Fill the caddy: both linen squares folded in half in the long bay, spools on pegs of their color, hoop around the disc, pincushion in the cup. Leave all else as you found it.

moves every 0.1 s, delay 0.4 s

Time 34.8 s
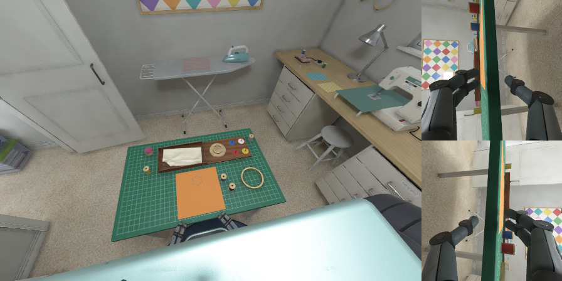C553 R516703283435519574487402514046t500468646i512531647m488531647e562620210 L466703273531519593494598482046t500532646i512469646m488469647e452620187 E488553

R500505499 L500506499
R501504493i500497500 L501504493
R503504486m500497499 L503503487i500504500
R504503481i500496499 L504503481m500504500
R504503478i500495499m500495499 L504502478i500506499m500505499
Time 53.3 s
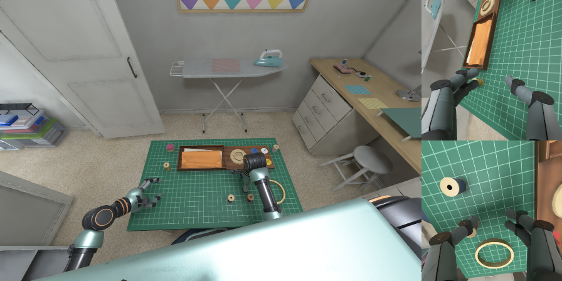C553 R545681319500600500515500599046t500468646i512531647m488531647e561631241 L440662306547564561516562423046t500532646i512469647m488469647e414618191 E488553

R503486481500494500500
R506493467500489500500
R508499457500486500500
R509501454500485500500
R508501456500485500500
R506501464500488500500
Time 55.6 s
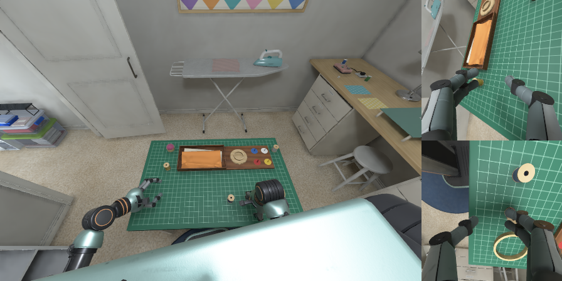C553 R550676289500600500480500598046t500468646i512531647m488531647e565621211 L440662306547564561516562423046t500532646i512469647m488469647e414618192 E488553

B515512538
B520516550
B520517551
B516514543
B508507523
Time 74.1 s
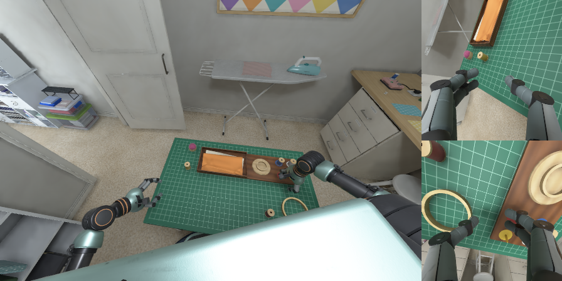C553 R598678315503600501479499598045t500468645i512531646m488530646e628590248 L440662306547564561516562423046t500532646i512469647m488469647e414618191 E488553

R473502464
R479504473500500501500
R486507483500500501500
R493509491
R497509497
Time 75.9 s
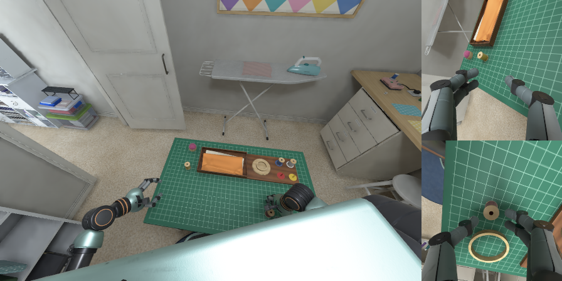C553 R575681285500600500480500598045t500468645i512531646m488530646e616599222 L440662306547564561516562423046t500532646i512469647m488469647e414618191 E488553

R499528500
R499525500
R499516500
hold
hold
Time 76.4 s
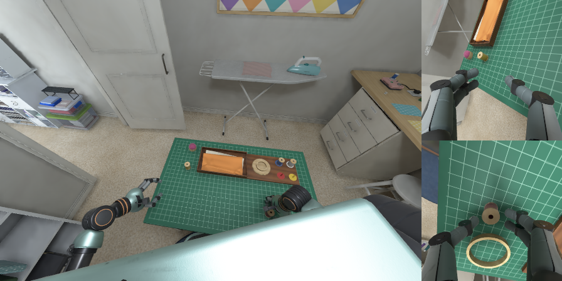C553 R575687285500600500480500598045t500468645i512531646m488530646e612602220 L440662306547564561516562423046t500532646i512469647m488469647e414618191 E488553

hold
Rt500504500i500495500m500495500
hold
Rt500504500
Rt500504500i500495500m500495500
Rt500504500i500495500m500496500
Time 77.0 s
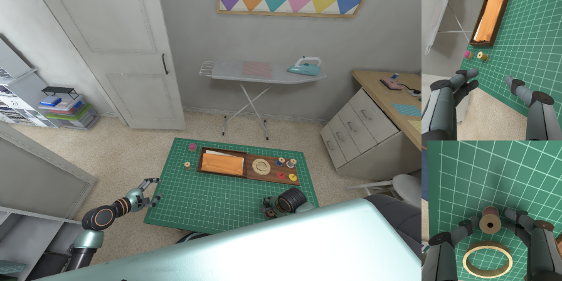C553 R575692286500600500480500598045t500468645i512531646m488530646e606607218 L440662306547564561516562423046t500532646i512469647m488469647e414618191 E488553

Rt500504500m500496500
Rt500504500i500495500m500496500
Rt500504500i500495500m500496500
Rt500499500i500501500m500496500
Rt500500501i500499500m500501500
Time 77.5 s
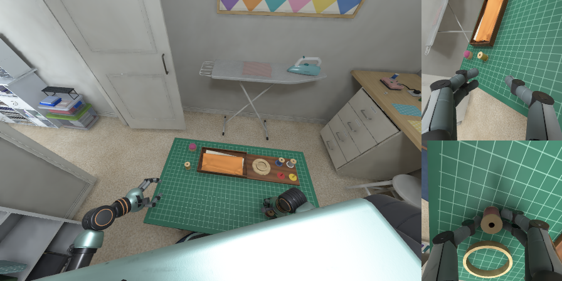C553 R575692285500600500480500598031t500475645i512523646m488523646e606607218 L440662306547564561516562423046t500532646i512469647m488469647e414618192 E488553

Rt500505499i500496499m500497499
Rt500511497i500492498m500494498
hold
Ri500492498m500493498
R500495500
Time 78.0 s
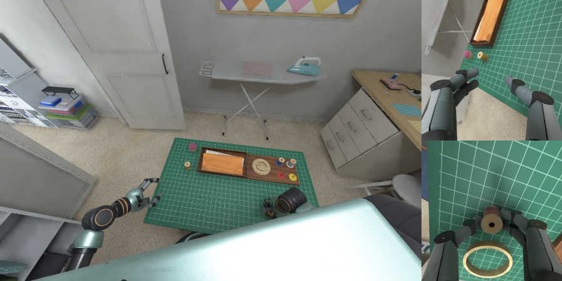C553 R575692286500600500480500598029t500475646i512522647m488521647e606607218 L440662306547564561516562423046t500532646i512469647m488469647e414618192 E488553

R500484500
R502473502
R505467506
R507465512
R514475525500496500500
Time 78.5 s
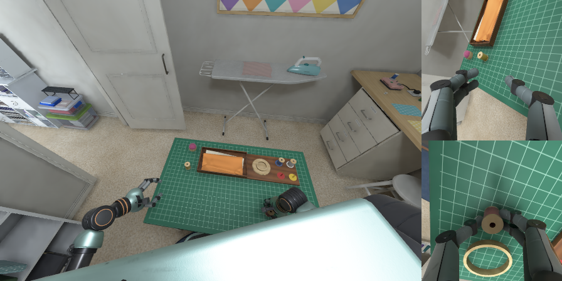C553 R575690286500600500480500598026t500478645i512521647m488520646e606607218 L440662306547564561516562423046t500532646i512469647m488469647e414618192 E488553

R521486537499491500500
R526494546499489500500
R527499548500490500500
R527502546501491500500
R527502545501491500500
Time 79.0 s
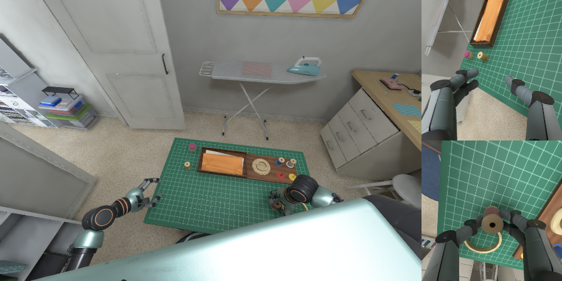C553 R580675293500600501476500597026t500478645i512521647m488520646e626590234 L440662306547564561516562423046t500532646i512469647m488469647e414618192 E488553

R527501546501491500500
R527501546500491500500
R525503542500491500500t500510497i500491497
R521505536501491500500m500493498
R514509524501494499500t500512496i500490497m500492498
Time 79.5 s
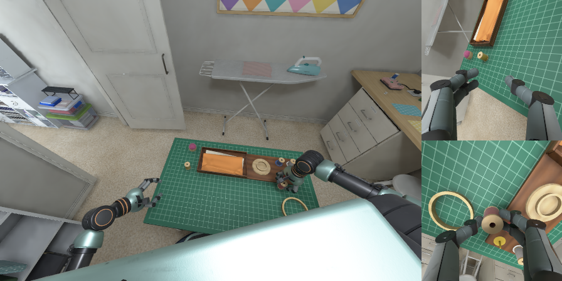C553 R595674317500600500459500591026t500478645i512521647m488520646e629587250 L440662306547564561516562423046t500532646i512469647m488469647e414618191 E488553

R507513512m500491498
R502512503t500513495i500489496m500491497
R501508500
R500504499i500489497
hold
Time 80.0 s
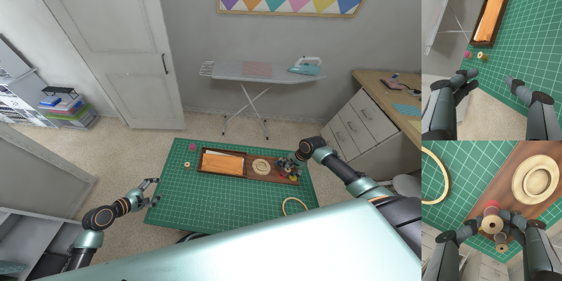C553 R605676334499600500447500585025t500478645i512520647m488520646e621600258 L440662306547564560516561423046t500532646i512469647m488469647e414618191 E488553

hold
hold
hold
hold
R500500499
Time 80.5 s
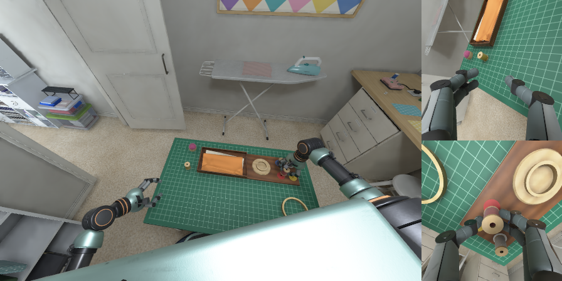C553 R606679335500600500447500585025t500478645i512520647m488520646e618603259 L440662306547564561516562423046t500532646i512469647m488469647e414618191 E488553

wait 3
R500506499
R501512498
R500516499
R500517499
R500516499
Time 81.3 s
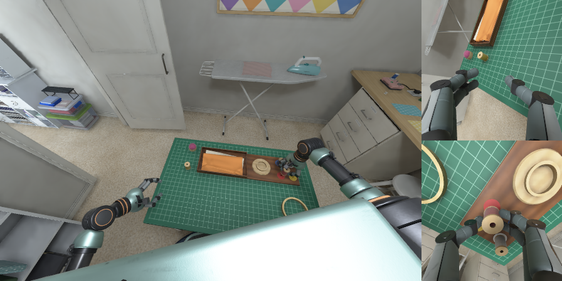C553 R606679335500600500447500585025t500478645i512520647m488520646e618603259 L440662306547564561516562423046t500532646i512469647m488469647e414618191 E488553

R500514499
R500509499
R500504499
hold
hold
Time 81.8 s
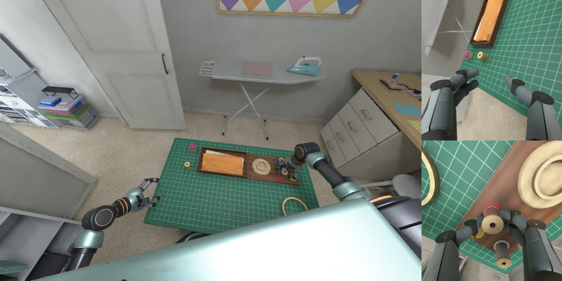C553 R606687335500600500447500585025t500478645i512520647m488520646e614608258 L440662306547564561516562423046t500532646i512469647m488469647e414618191 E488553

Rt500506498i500494498m500495498
Rt500499500i500499500m500499500
Rt500498500i500502500m500501500
Rt500498500i500503500m500503500
Rt500497500i500504500m500504500
Rt500493500i500509500m500509500
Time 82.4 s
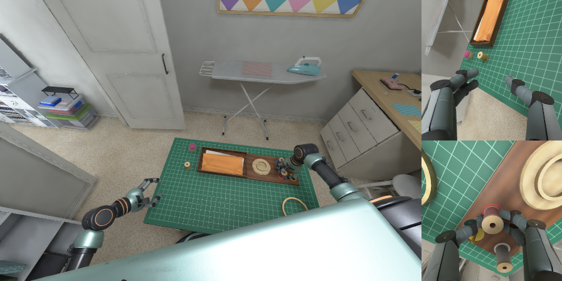C553 R606688335500600500447500585025t500478645i512521647m488520646e613609258 L440662306547564561516562423046t500532646i512469647m488469647e414618191 E488553

Rm500509500
Rt500495500
Rm500503500
hold
R500494500
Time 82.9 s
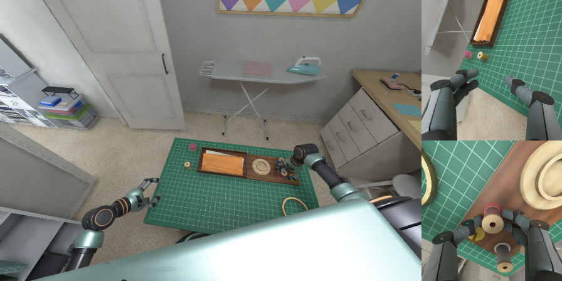C553 R606688335500600500447500585038t500472645i512527647m488526647e613609259 L440662306547564561516562423046t500532646i512469647m488469647e414618191 E488553

R500483500
R492474502500501500500
R480470506500502500500
R465476512500504500500
R455488517500505500500
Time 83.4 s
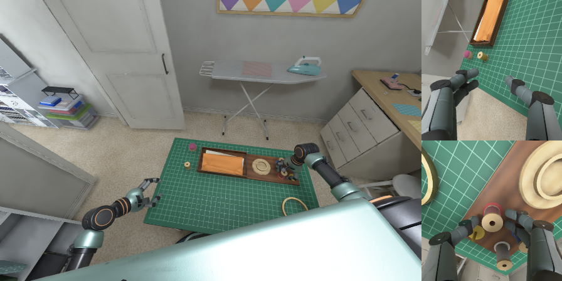C553 R606686335500600500447500585045t500468645i512531647m488531646e613609258 L440662306547564561516562423046t500532646i512469647m488469647e414618191 E488553

R448497519500506500500
R448500519500506500500
R448501519500506500500
R448501519500505500500
R448501519500505500500
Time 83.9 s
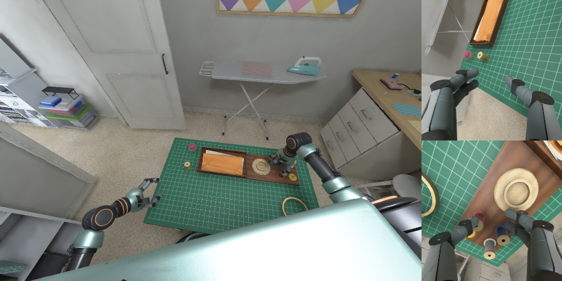C553 R591676341500600500453500588045t500468645i512531647m488531646e610611262 L440662306547564561516562423046t500532646i512469647m488469647e414618191 E488553

R448500519500506500500
R447500519500506500500
R449501518500506500500
R449501519501506500500
R449500519501506500500
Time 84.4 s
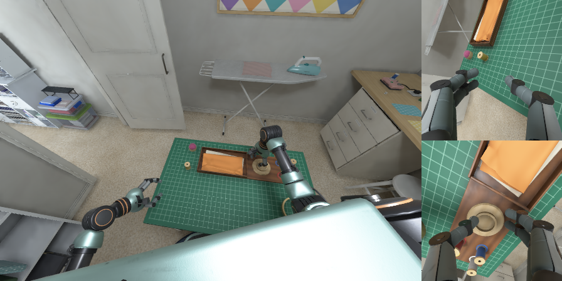C553 R564676351500600500462500592045t500468645i512531647m488531646e581625272 L440662306547564561516562423046t500532646i512469647m488469647e414618191 E488553

R449500519500505500500
R449501518500505500500
R456501516501505500500
R466500512501504500500
R477500508500503501500
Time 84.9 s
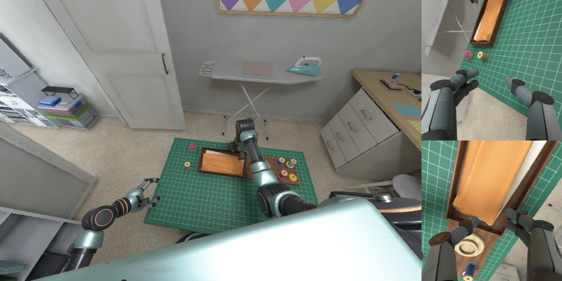C553 R538676361500600500472500596045t500468645i512531647m488531646e555625282 L440662306547564561516562423046t500532646i512469647m488469647e414618191 E488553

R484500506500502501500
R491501503
R496501501
hold
hold
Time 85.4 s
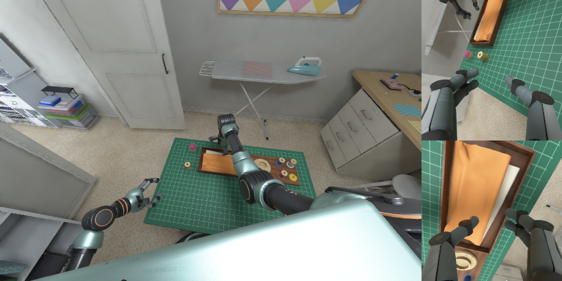C553 R519676369500600500479500598045t500468645i512531647m488531646e540617291 L441662305547564561516562423046t500532646i512469647m488469647e414618191 E488553

hold
hold
hold
R502501500
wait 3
B499504503
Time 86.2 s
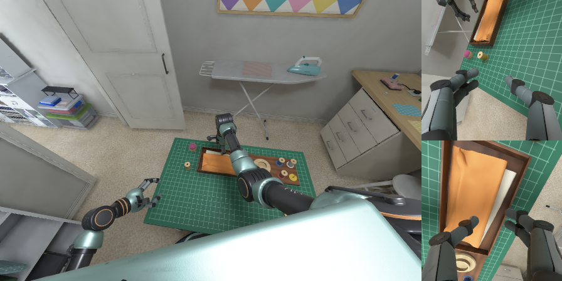C553 R517676369500600500480500598045t500468645i512531647m488531646e538616293 L440662306547564561516562423046t500532646i512469647m488469647e414618191 E488553

B495515513
B488531527
B482544538
B480550542
B481549543
R501501499 B484541536
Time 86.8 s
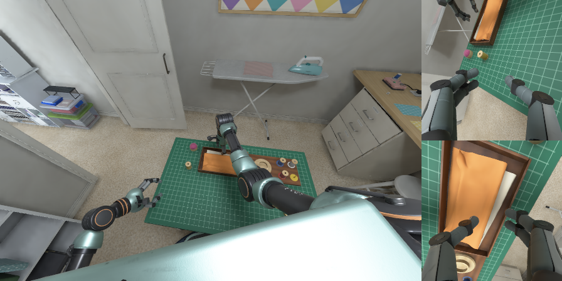C553 R517676369499600500480500598045t500468645i512531647m488531646e537616292 L440662305547564560515561423046t500532646i512469647m488469647e412618190 E488553

B489528526
B495512511
hold
hold
hold
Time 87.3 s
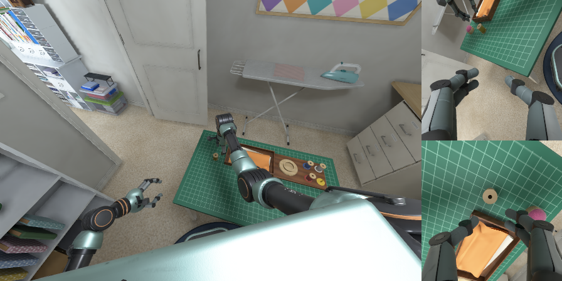C553 R519675370501600500479500598045t500468645i512531647m488531646e542616294 L442662306548563561516562423046t500532646i512469647m488469647e417618192 E488553

hold
hold
hold
hold
hold
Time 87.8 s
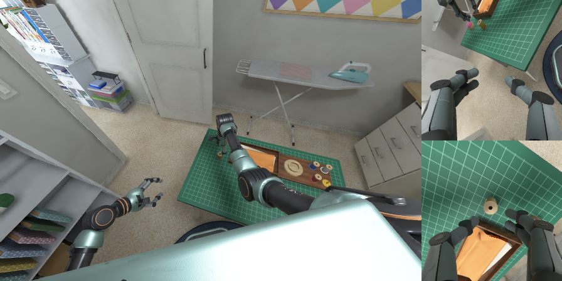C553 R517676369500600500480500598045t500468645i512531647m488531646e537616292 L440662305547564560516561423046t500532646i512469647m488469647e413618190 E488553

hold
hold
R500510499
R500521499
R501529499
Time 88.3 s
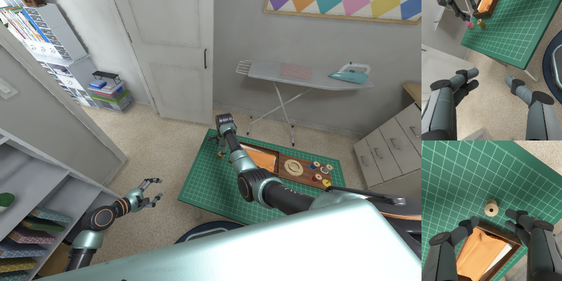C553 R517676369500600500480500598045t500468645i512531647m488531646e539616293 L440662306547564561516562423046t500532646i512469647m488469647e414618191 E488553

R502530500
R502529500
R501523500
R501513499501501500500
R501505499
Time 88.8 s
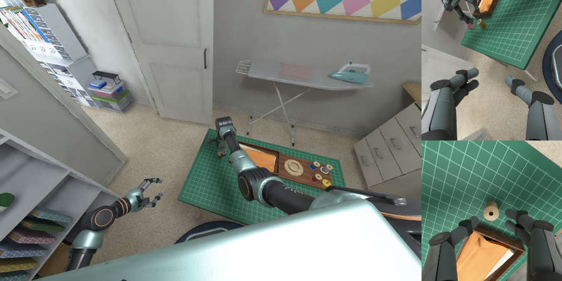C553 R517683370500600500480500598046t500468645i512531647m488531646e539616294 L441662306547564561516562423046t500532646i512469647m488469647e414618191 E488553

hold
hold
hold
hold
R500501500
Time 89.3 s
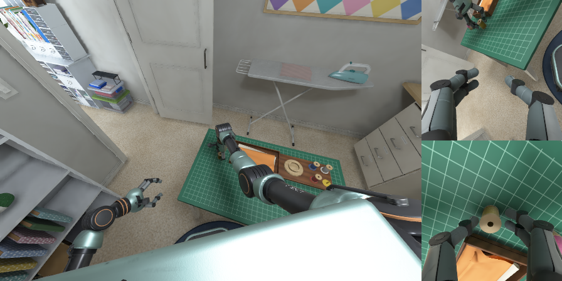C553 R518692369500600500480500598046t500468645i512531647m488531646e539615295 L440662305547564561516562423046t500532646i512469647m488469647e414618191 E488553

R499501500
hold
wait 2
Rt500505500i500494500m500495500
hold
Rm500495500
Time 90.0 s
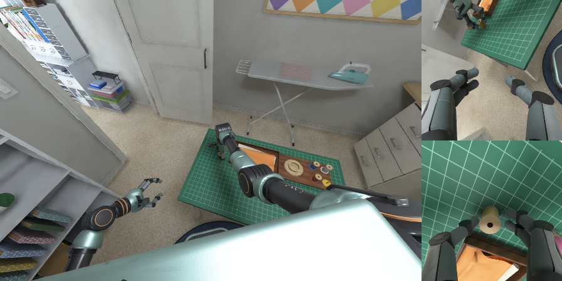C553 R517692370500600500480500598046t500468645i512531647m488531646e539614296 L440662306547564561516562423046t500532646i512469647m488469647e414618191 E488553

Rt500504500i500494499m500495500
Rt500504500i500494500m500495500
Rt500504500m500495500
Rt500504500i500495500m500495500
Rt500499500i500499500m500495500
Rt500499500m500495500
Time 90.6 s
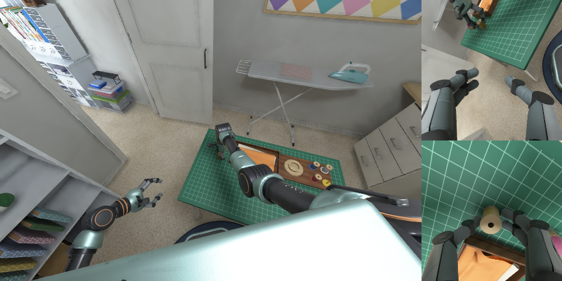C553 R517692370500600500480500598033t500474645i512524647m488525646e539614296 L440662306547564561516562423046t500532646i512469647m488469647e414618191 E488553

Rt500503499i500497499m500499499
Rt500509498i500494498m500497499
Rt500510497i500493498
R501494499t500510497m500495498
R501482499i500492498m500494498
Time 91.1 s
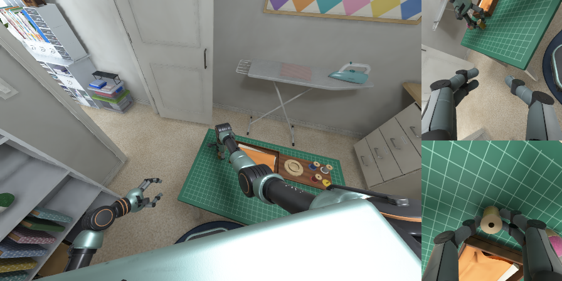C553 R517692370500600500480500598028t500475646i512521647m488519647e539614296 L440662306547564561516562423046t500532646i512469647m488469647e414618191 E488553

R504469498
R512459497
R525463492499499500500t500510497i500491497m500493498
R540477488499498500500t500511497i500490497m500492498
R551492484t500512496i500489496m500491497
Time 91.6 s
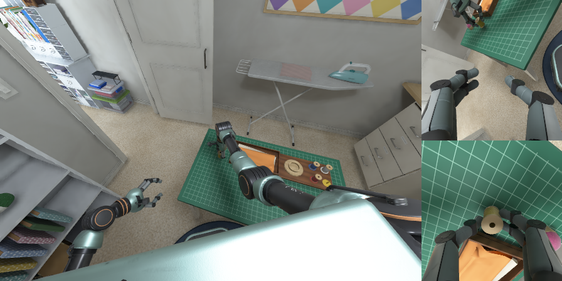C553 R518687369500600500480500598025t500477645i512520647m488519646e539615294 L440662305547564561516561423046t500532646i512469647m488469647e414618191 E488553

R556499483500498500500
R555501483500498500500
R555501484500498500500i500490497
R555501483
R554501483500498500500
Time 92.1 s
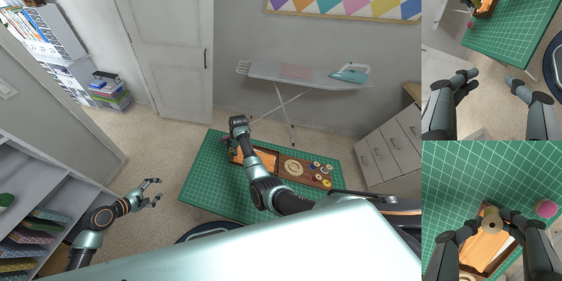C553 R536674364500600500478500598025t500478645i512520646m488519646e549622287 L440662305548564560516561423046t500532646i512469647m488469647e414618191 E488553

R554501483
R556501483499498500500
R556501483499498500500
R554501484500498500500
R555501483
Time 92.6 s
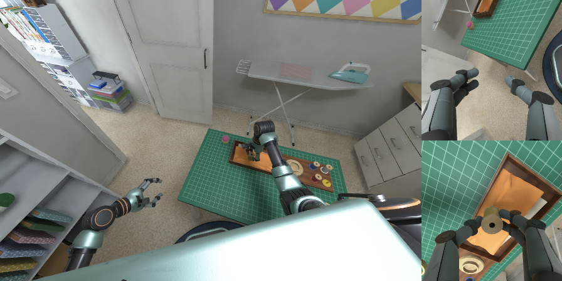C553 R563674355500600501475499597025t500478645i512520646m488519646e574625278 L440662306547564561516562423046t500532646i512469647m488469647e414618191 E488553

R554500483500498500500
R554500483
R554501483500498500500
R554501483
R554500483500498500500
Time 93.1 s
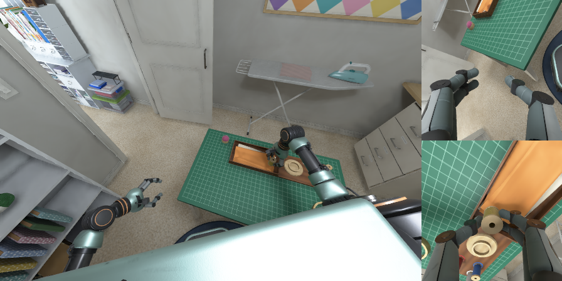C553 R592674347500600500472500596025t500478645i512520646m488519646e601616269 L440662306547564561516562423046t500532646i512469647m488469647e414618191 E488553

R553500483
R554500483500498500500
R554500483
R554500484500498500500
R554501484
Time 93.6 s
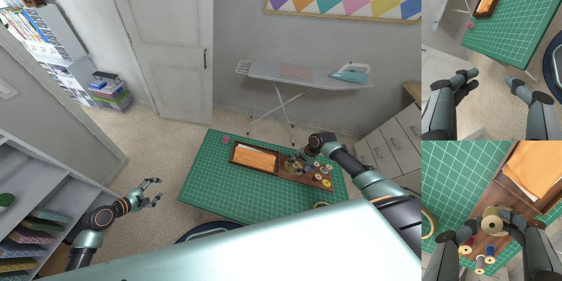C553 R620674338500600500469500595025t500478645i512520646m488519646e623597262 L440662306547564561516562423046t500532646i512469647m488469647e414618191 E488553

R553501484500498499500
R552501483500498499500
R548502485500498499500
R539505488
R524512492
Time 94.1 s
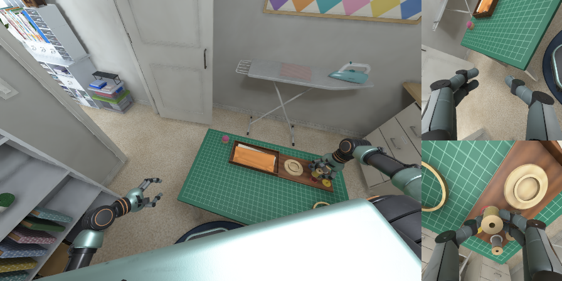C553 R648674329499600500466500594025t500478645i512520646m488519646e631580261 L440662306547564561516562423046t500532646i512469647m488469647e414618191 E488553

R511514496
R503512499
R500506500
hold
hold
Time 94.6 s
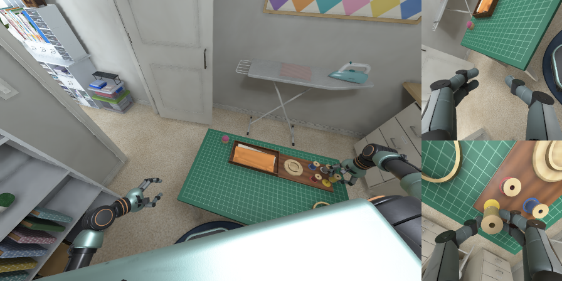C553 R667677323500600500464500593025t500478645i512520646m488519646e630583263 L440662306547564561516562423046t500532646i512469647m488469647e413618191 E488553

R500501499
hold
R500504500
R500509501
R499514501
R499516500
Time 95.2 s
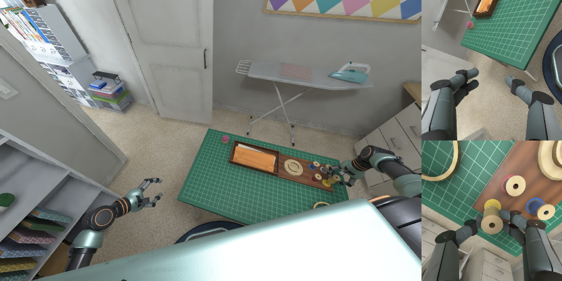C553 R668679323500600500464501593025t500478645i512520646m488519646e628586264 L440662306547564561516562423046t500532646i512469647m488469647e413618191 E488553

R500516500501500500500
R501515500
R500512500
hold
R500502499
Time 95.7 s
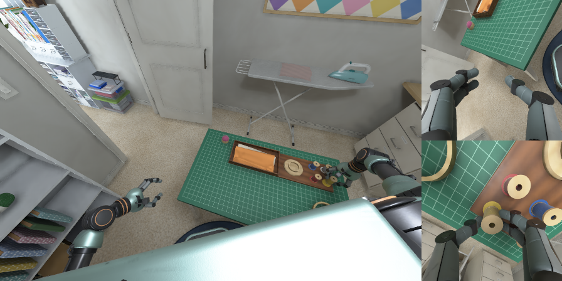C553 R668685323500600499464501593025t500478645i512520646m488519646e625591267 L440662306547564561516562423046t500532646i512469647m488469647e414618191 E488553

hold
hold
Rt500506498i500495499m500496499
Rt500501500i500499500m500499500
Rt500498500i500501500m500502500
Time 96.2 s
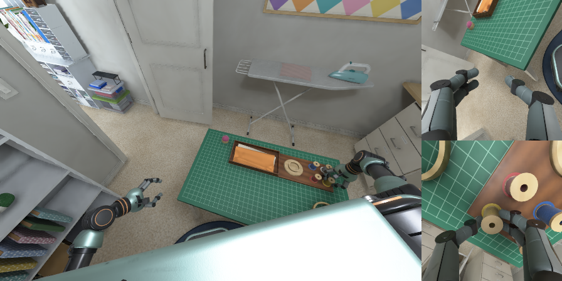C553 R668689323500600500464500593025t500478645i512520646m488519646e622595269 L440662306547564561516562423046t500532646i512469647m488469647e414618191 E488553

Rt500497500i500503500m500503500
R500501500t500497500i500504500m500504500
Rt500492500i500509500m500509500
Rt500494500m500509500
hold
Ri500503500
hold
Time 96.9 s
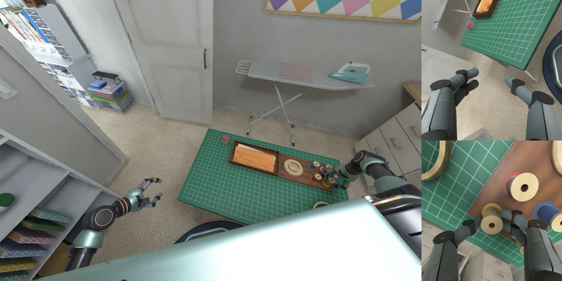C553 R668689323500600500464500593032t500474645i512523647m488523646e622595269 L440662306547564561516562423046t500532646i512469647m488469647e414618191 E488553

R500494500
R501483500
R495474500
R484470500500501500500
R469474500500502500500
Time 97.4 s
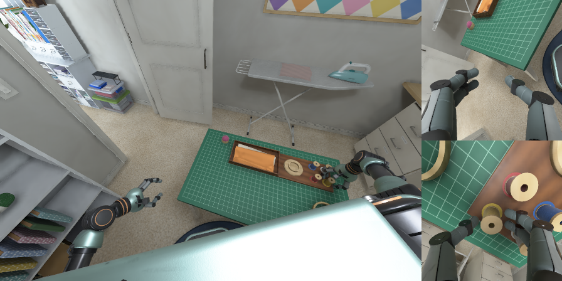C553 R668689323500600500464500593045t500468645i512530647m488531646e622595269 L440662306547564561516562423046t500532646i512469647m488469647e414618191 E488553

R456486500500503501500
R447497501500504501500
R445501501500504501500
R445502501500504501500
R445502501500504501500
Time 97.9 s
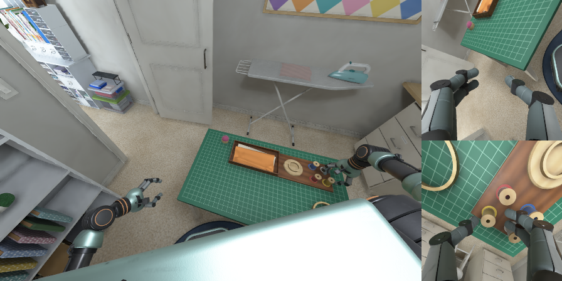C553 R659676324501600500465500594045t500468645i512531647m488531646e631580261 L440662306547564561516562423046t500532646i512469647m488469647e413618191 E488553

R445501502500504501500
R445501502500504501500
R446501502500504500500
R450502501500504500500
R454501501500504500500
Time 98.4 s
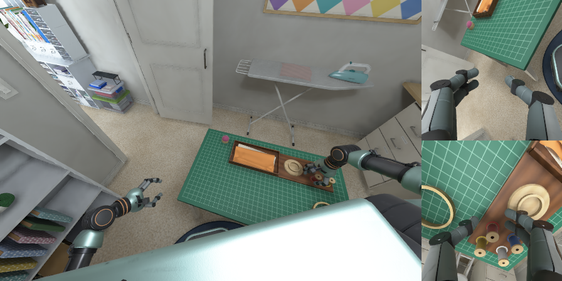C553 R632676324500600500472500596045t500468645i512531647m488531646e635570261 L440662306547564560516562423046t500532646i512469647m488469647e414618191 E488553

R464501501
R476501501500501500500
R484501500500501500500
R490501500
R496501500
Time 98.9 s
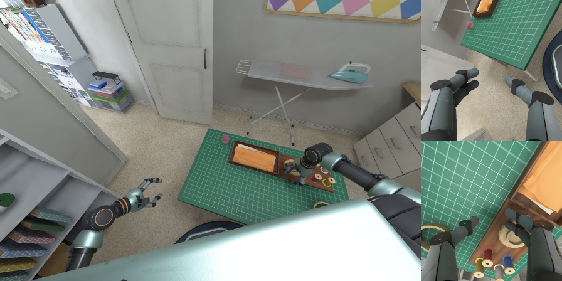C553 R606676325500600500479500598045t500468645i512531647m488531646e629588255 L440662306547564561516562423046t500532646i512469647m488469647e414618191 E488553

hold
R499501499
hold
B500500498
B502498488
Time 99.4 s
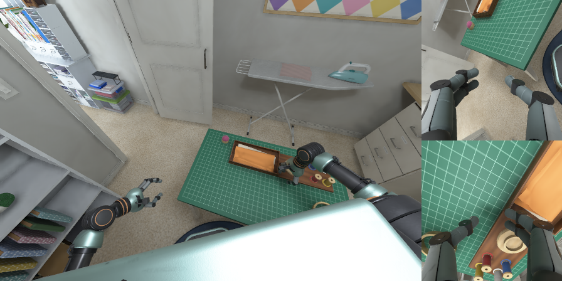C553 R600676325500600500480500598045t500468645i512531647m488531646e624596254 L440662306547564561516562423046t500532646i512469647m488469647e414618191 E488553

B504495473
B505491456
B507488443
B508486434
B509485428
B508486427
B508487430
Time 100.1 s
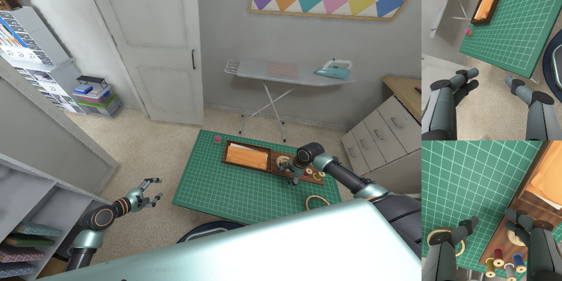C553 R600675325501600500480500598045t500468645i512531647m488531646e624596256 L441662306548564561516562423046t500532646i512469647m488469647e415618189 E488553

B507488437
B506489448
B505492462
B503496478
hold
